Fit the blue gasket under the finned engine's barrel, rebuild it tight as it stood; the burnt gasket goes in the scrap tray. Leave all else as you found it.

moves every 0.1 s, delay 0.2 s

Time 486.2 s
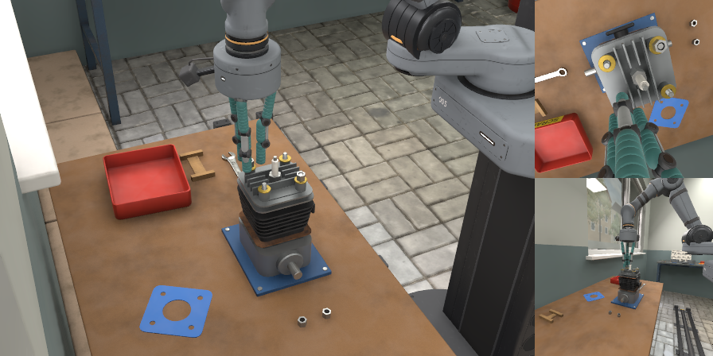C538 R489666475500600500572500431019e533563503

hold
hold
R500500500500488500500
R500500500500467500500
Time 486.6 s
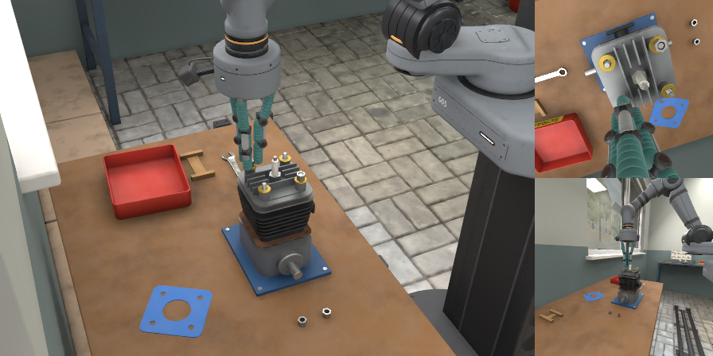C538 R489666476500600500572500431012e533563503

R500500500500452500500
R500500500500448500500
R500500500500447500500
R500500500500447500500
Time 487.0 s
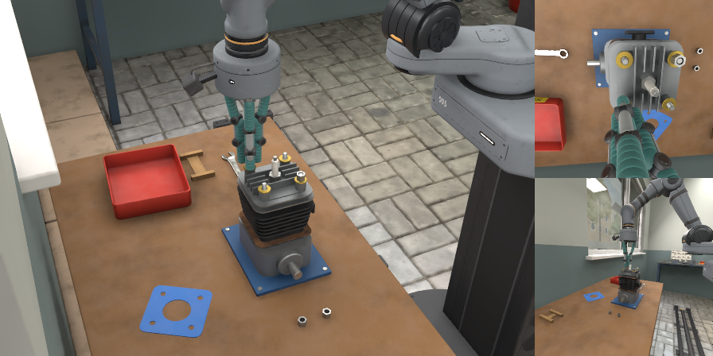C538 R489666476500600500597500477012e533563504

R500500500500447500500
R500500500500447500500
R500500500500447500500
R500500500500447499500
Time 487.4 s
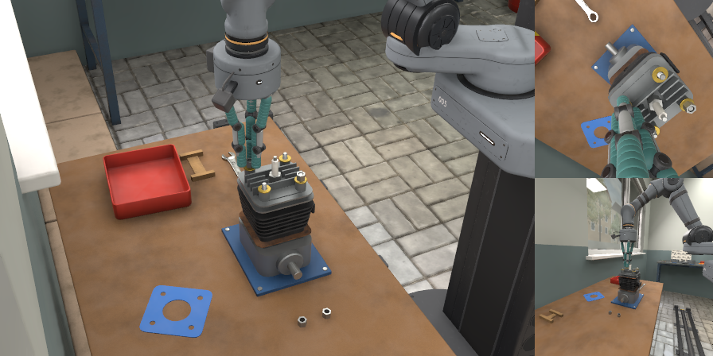C538 R489666475500600500584500555012e533564505

R500500500500447499500
R500500500500448500500
R500500500499448500500
R500500500499447499500
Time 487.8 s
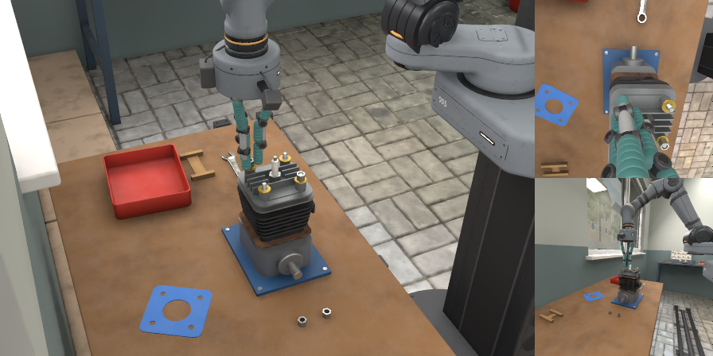C538 R489666475500600500519500598012e532565505

R500500500500447499500
R500500500500447500500
R500500500500447500500
R500500500500447500500e499504504
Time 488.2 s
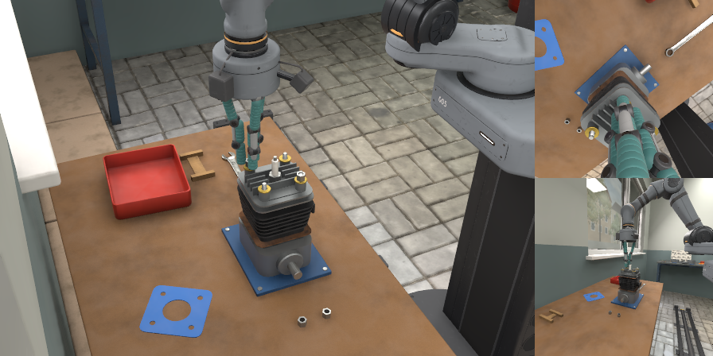C538 R489666475500600500442500582012e532565506

R500500500500447500500
R500500500500447500500
R500500500500448500500
R500500500500448500500
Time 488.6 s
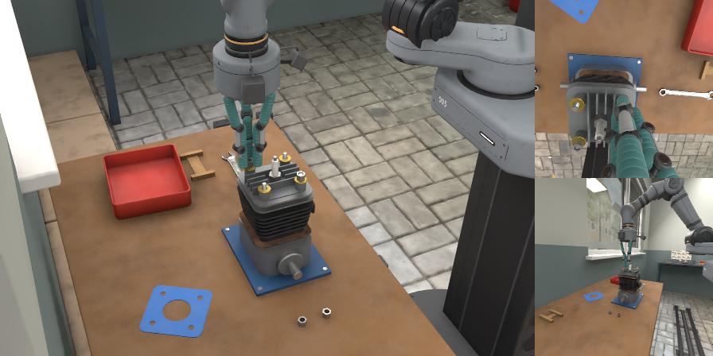C538 R489666475500600500401500514012e532566508

R500500500500447500500
R500500500500447500500
R500500500500447499500
R500500500500447499500
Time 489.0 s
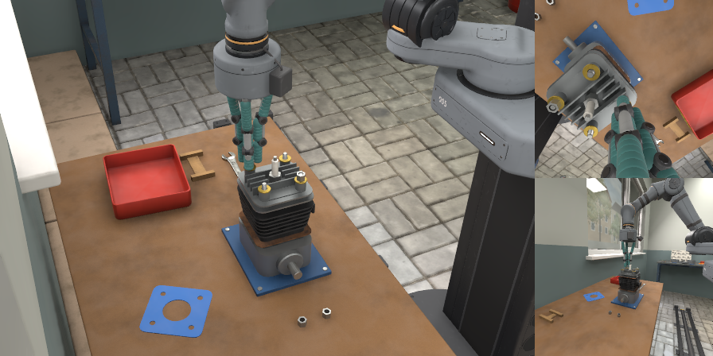C538 R489666475500600500421500439012e532566508

R500500500500459500500
R500500500500481501500
hold
R500500500500500500500
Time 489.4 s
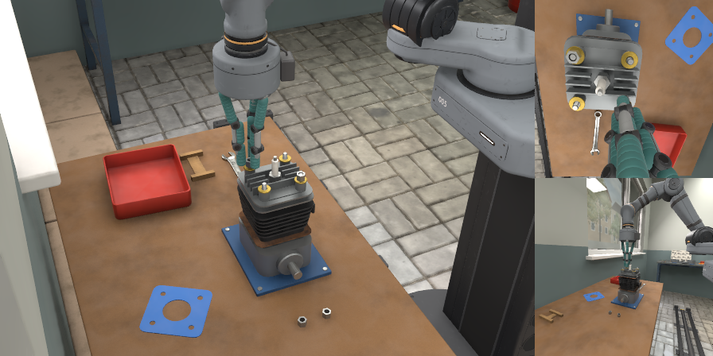C538 R489666475500600500475500403012e532567508

hold
hold
R500500500500500500510
R500500500500500500509
hold
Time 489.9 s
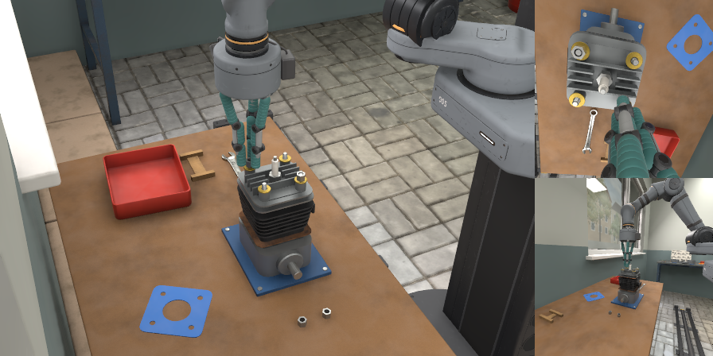C538 R489666475500600500476500403013e532567508

hold
R500500500500512500500
R500500500500533500500
R500500500500548500500
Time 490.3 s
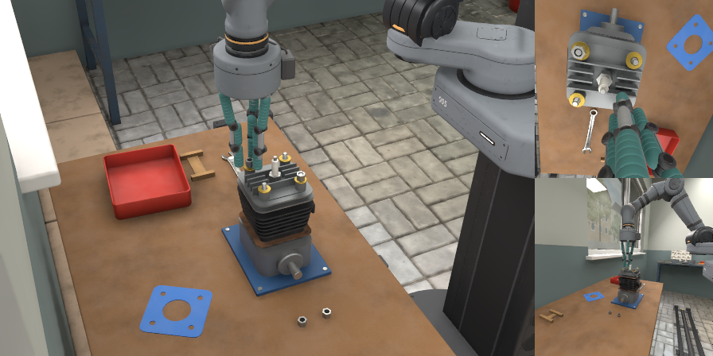C538 R489666476500600500469500405021e532567508

R500500500500552500500
R500500500500553500500
R500500500500553500500
R500501500501553500500e499502500
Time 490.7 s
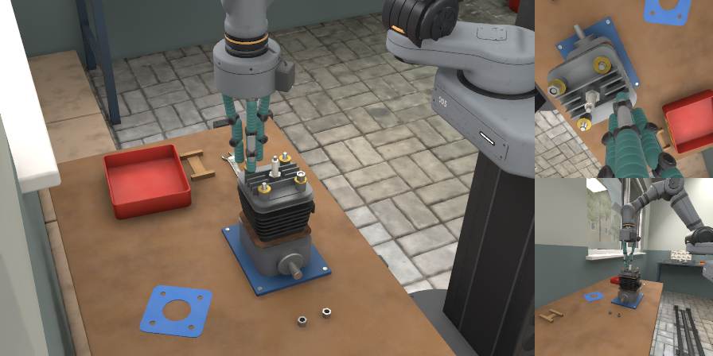C538 R489666476500600500412500452021e532566508

R500501500501553500500
R500500501500553500500
R500499500500553500500
R500500499500553501500
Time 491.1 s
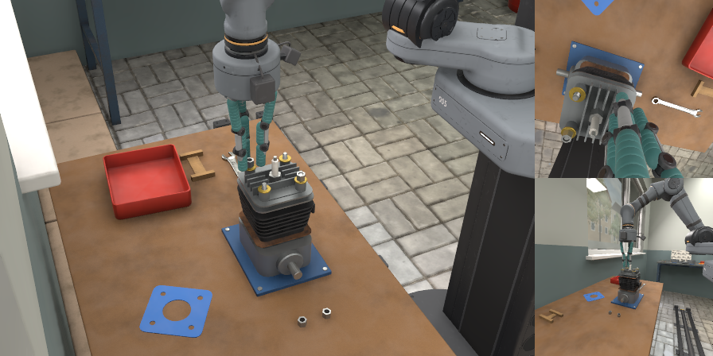C538 R489666476500600500405500531021e532566507

R500500500500552501500
R501500500500552500500
R500500500500553500500
R500500500500553500500
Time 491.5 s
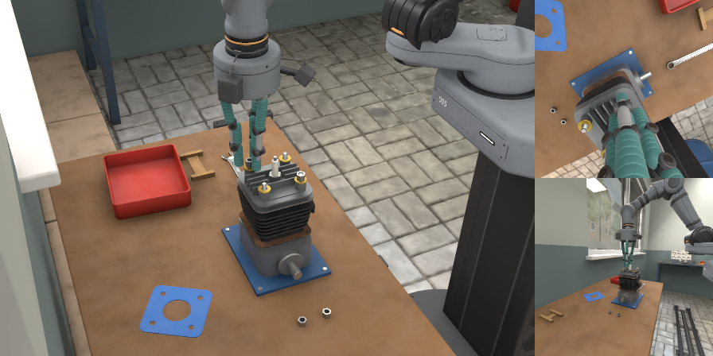C538 R490666476500600500456500590021e532565507

R500500500500553500500
R500500500500553500500
R500500500501553501500
R500500500501552501500
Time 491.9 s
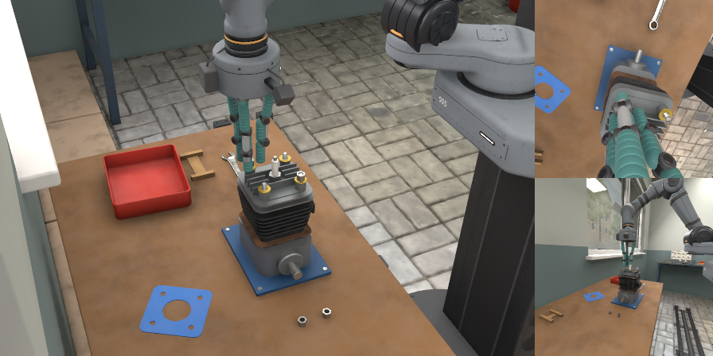C538 R489666476500600499534500594021e532564506

R500500500500552500500e500500501
R500500500500553500500
R500500501500553500500
R500500499500553500500
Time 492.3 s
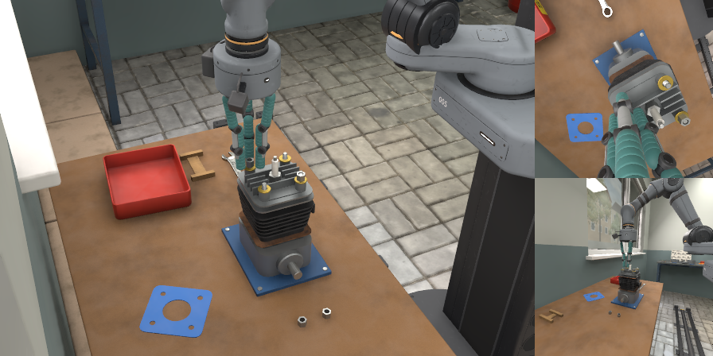C538 R489666476500600500591500540021e532564505

R500500499501553500500
R500500500501552500500
R500500500501552501500
R500500500500541501500
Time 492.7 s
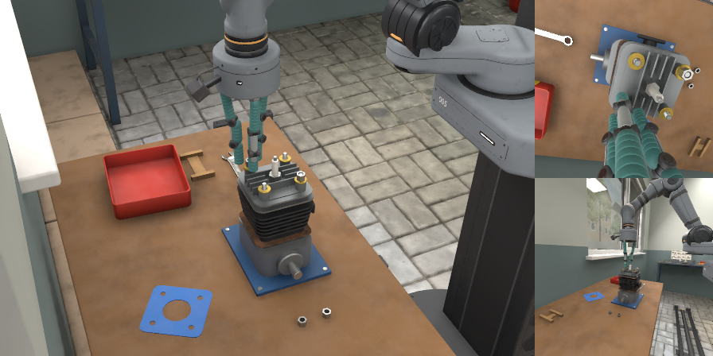C538 R489666475500600500593500462021e533563503

R501500500500520500500
hold
hold
R500500500500499500479
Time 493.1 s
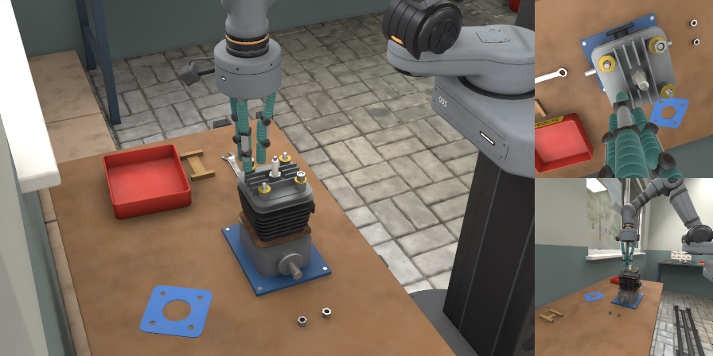C538 R490666476500600500572500431021e533563503

hold
hold
hold
hold
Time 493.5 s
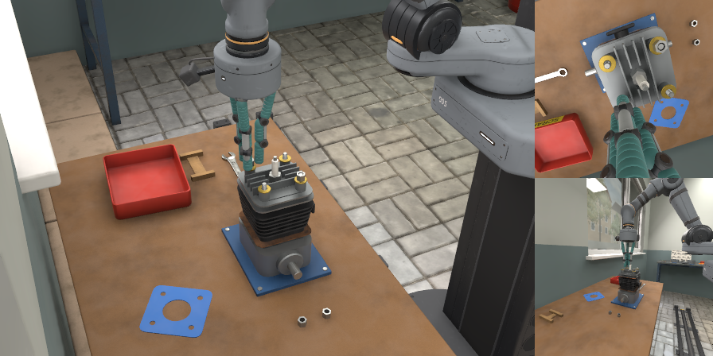C538 R489666476500600500573500431013e533563503

hold
R500500500500488500500
R500500500500467500500
R500500500500452500500
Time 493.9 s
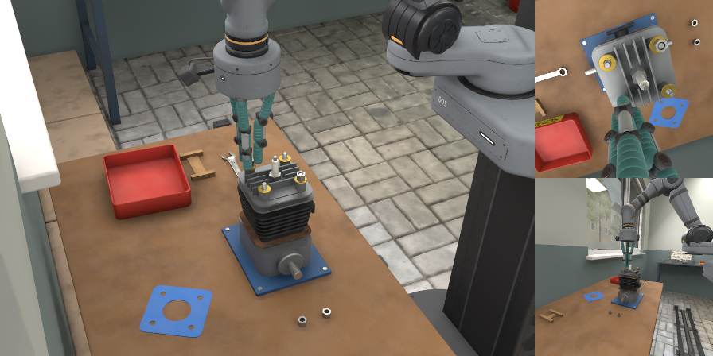C538 R489666476500600500582500442012e533563503

R500500500500448500500
R500500500500448500500
R500500500500447500500e498503506
R500500500500447500500
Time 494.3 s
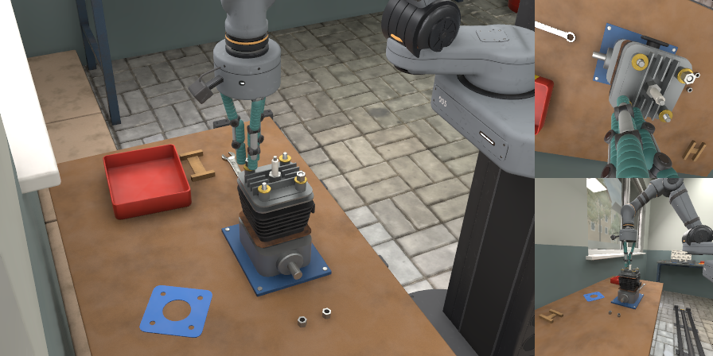C538 R489666476500600500600500507012e533563504

R500500500499447499500
R500500500500447499500
R500500500500448500500
R500500500500448500500
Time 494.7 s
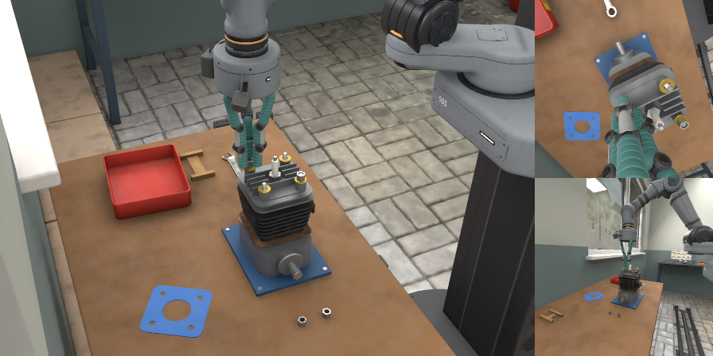C538 R489666475500600500564500577012e532564505

R500500500500447500500
R500500500500447499500
R500500500500447499500
R500500500500447500500
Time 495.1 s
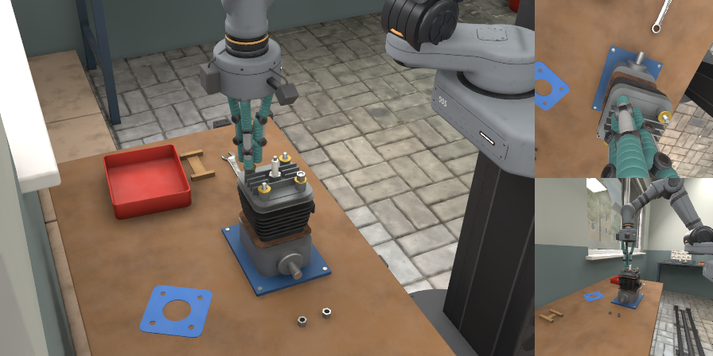C538 R489666475500600500489500599012e532565506

R500500500499447500500
R500500500500447499500
R500500500500447500500
R500500500500448500500
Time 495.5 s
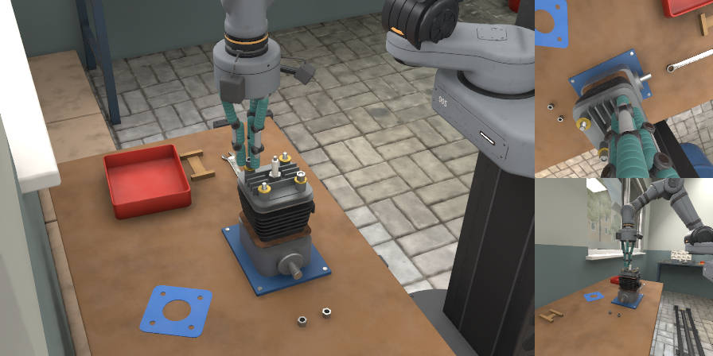C538 R489666475500600500420500560012e532565507

R500500500500448500500
R500500500500447500500
R500500500500447499500
R500500500500447499500
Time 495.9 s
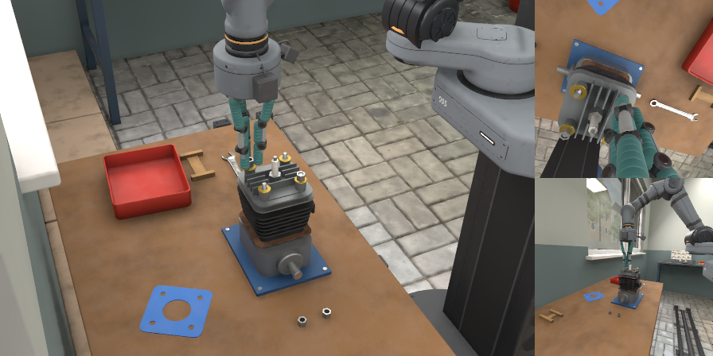C538 R489666475500600500401500485012e532566507

R500500500500447500500
R500500500500447500500
R500500500500447500500
R500500500500459500500e501503504
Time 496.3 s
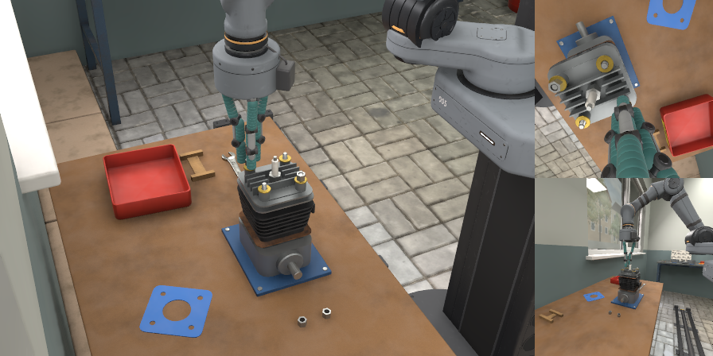C538 R489666475500600500443500418012e532566508

R500500500500481500500
hold
hold
R500500500500500500510
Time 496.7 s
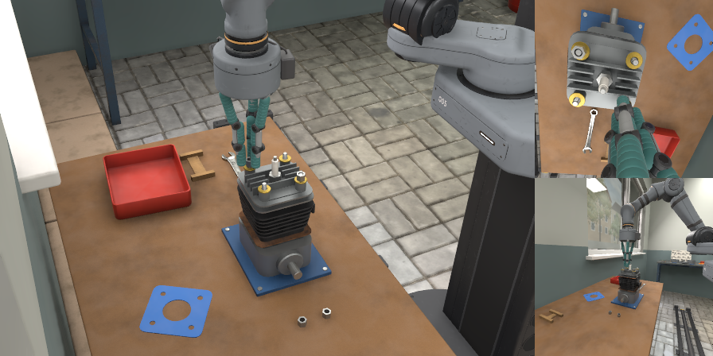C538 R489666475500600500476500403012e532567508

R500500500500500500509
hold
hold
R500500500500503500500
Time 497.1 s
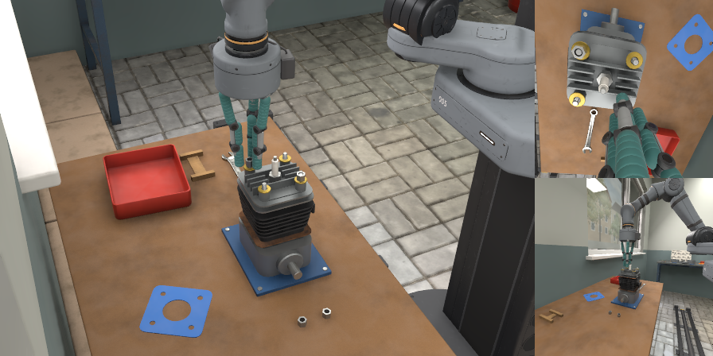C538 R489666475500600500476500403021e532567508

R500500500500522500500
R500500500500543500500
R500500500500551500500
R500500500500553501500
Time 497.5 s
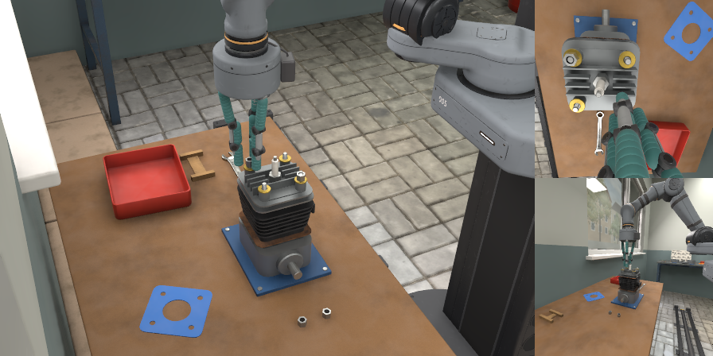C538 R489666475500600500446500416021e532567508

R500500500500553501500
R500499500500553500500
R500500500500553500500
R500500500500553500500
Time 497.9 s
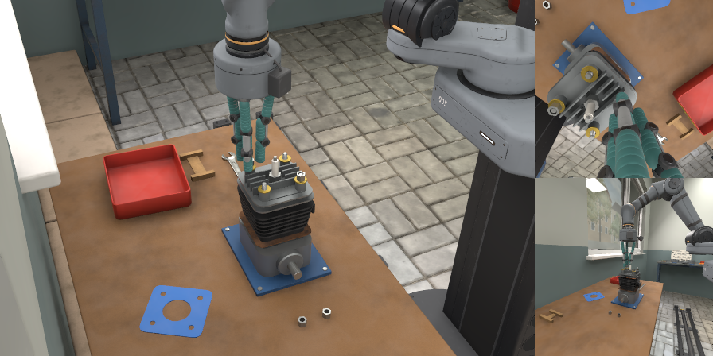C538 R489665476500600500402500481021e532566508

R500500500500553500500
R500500500500553500500
R500500500500552500500
R500500500500552500500
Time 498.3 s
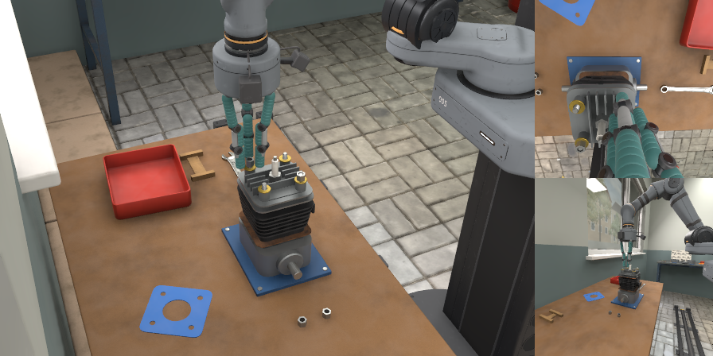C538 R489666475500600500418500558021e532565507

R501500500500553500500e500500501
R500500500501553500500
R500500501501553500500
R500500500500553501500
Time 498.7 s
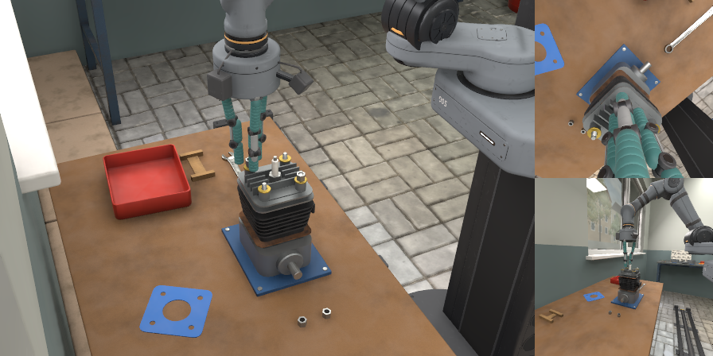C538 R489666476501600500485500599021e532565507

R500500500500553501500
R500500500500552500500
R500500500500552500500
R500500499500553500500
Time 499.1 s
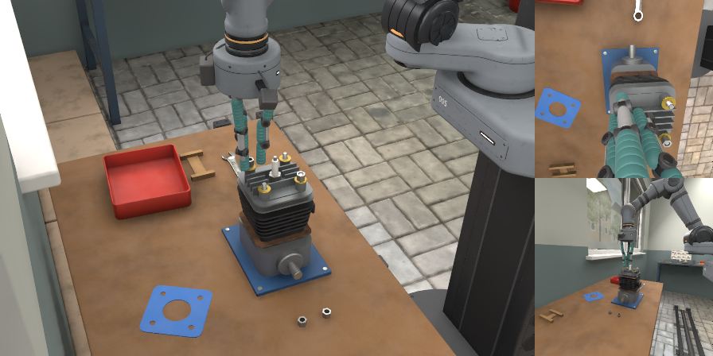C538 R489666476500600500561500580021e532564506

R500500500501553500500
R500500500501553500500
R500500500501553501500e502500500
R500500500500553501500
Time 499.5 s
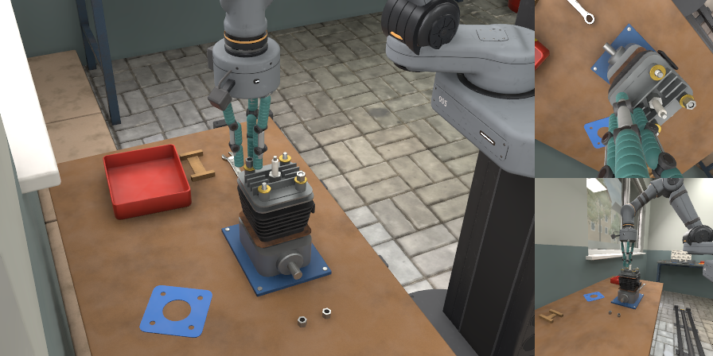C538 R489666476500600500599500511021e533563504

R500500501500552500500
R500500500500549500500
R500500499501531500500
hold
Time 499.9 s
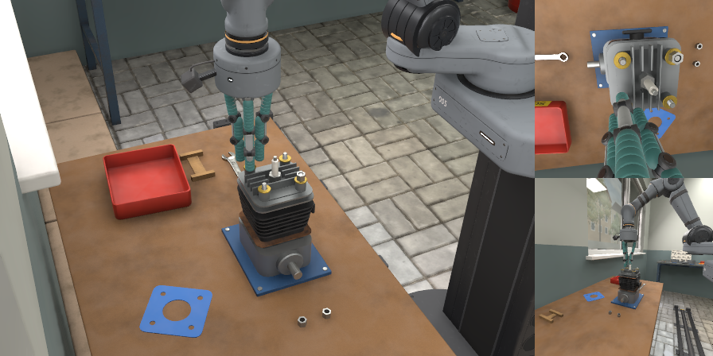C538 R489666476500600500578500438021e533563504

R500500500500501500500
R500500500500500500479
hold
hold
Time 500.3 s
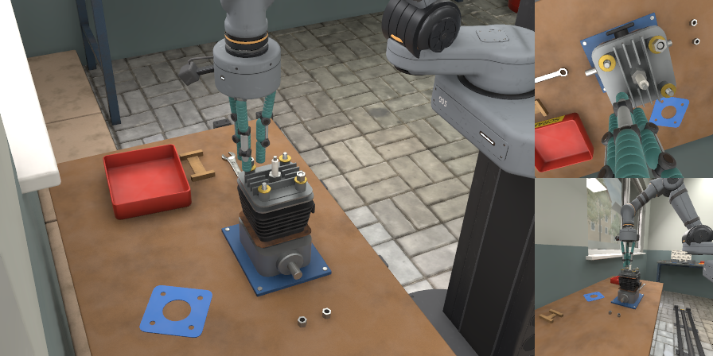C538 R489666476500600500572500431021e533563503

hold
hold
hold
R500500500500496500500
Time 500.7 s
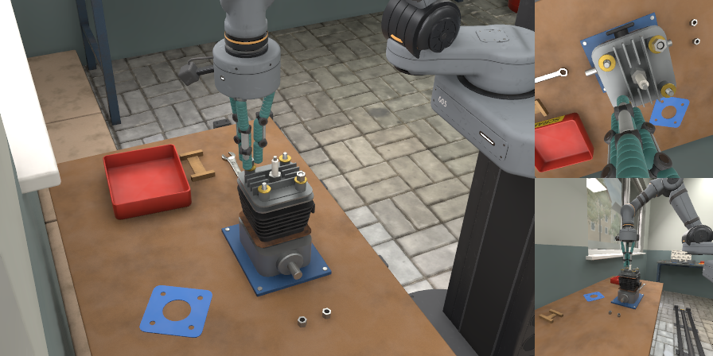C538 R489666475500600500572500431012e533563503

R500500500500477500500
R500500500500457500500
R500500500499448500500
R500500500499447500500
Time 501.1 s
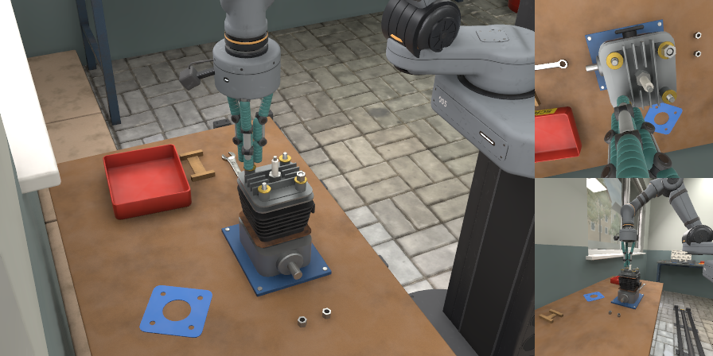C538 R489666475500600500591500459012e533563503

R500500500500447500500
R500500500500447500500
R500500500500446500500
R500500500500446499500
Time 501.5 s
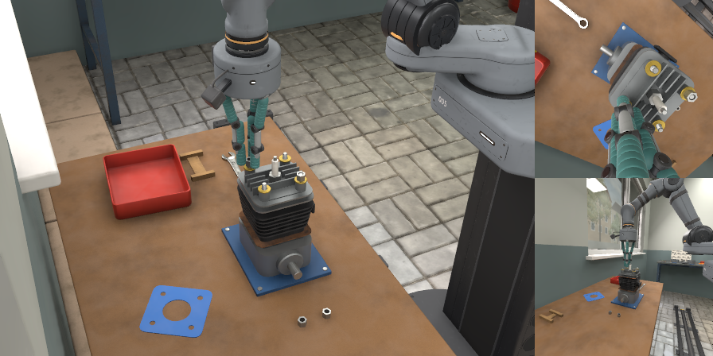C538 R489666475500600500593500538012e533564505

R500500500500447499500
R500500500500447500500
R500500500499446500500
R500500500499446499500
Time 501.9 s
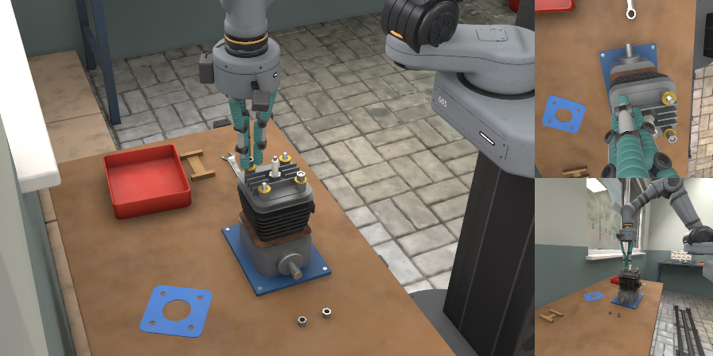C538 R489665475500600500526500597012e533564506

R500500500500447499500
R500500500500447500500
R500500500500447500500
R500500500500447500500
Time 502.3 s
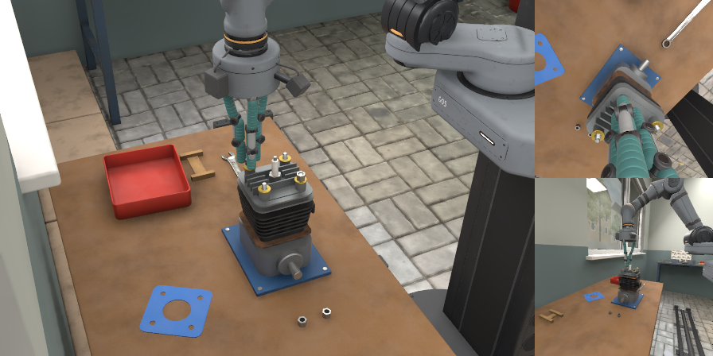C538 R489665475500600500457500590012e532565506

R500500500500446500500
R500500500500446500500
R500500500500447500500
R500500500500447500500e499504504
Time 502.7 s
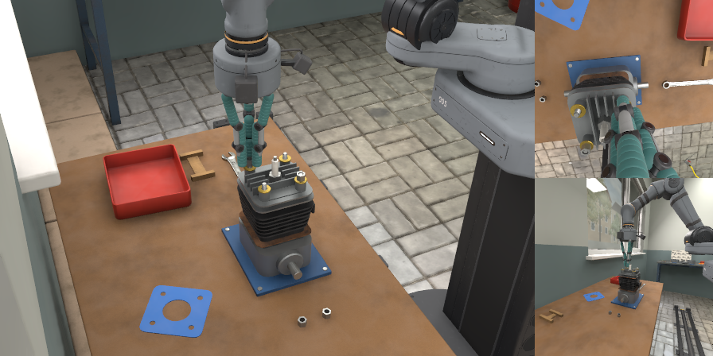C538 R489665475500600500405500530012e532565507

R500500500500446499500
R500500500500446499500
R500500500500447500500
R500500500500447500500
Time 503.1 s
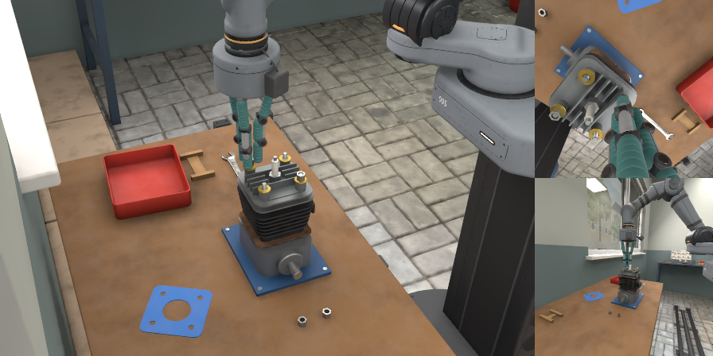C538 R489665475500600500413500451012e532567508

R500500500500447500500
R500499500500450500500
R500498500500469500500
R500497500500489500500
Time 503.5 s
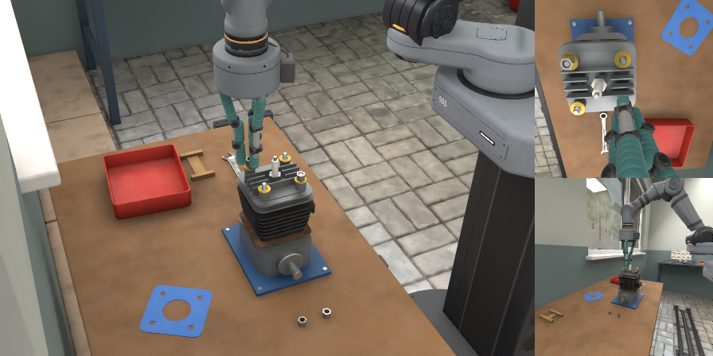C538 R490665475500600500473500404012e532567508

R500497501
hold
R500500500
hold
